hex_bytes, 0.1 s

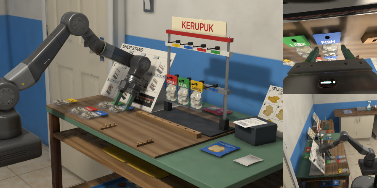R -93 583 1960, -41 85 -33, 63 0 -78, 76. Base. Camera 617, 0 26 97, 100 -1 0

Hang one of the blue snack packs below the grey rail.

8057FF80D8008008004E5800800800
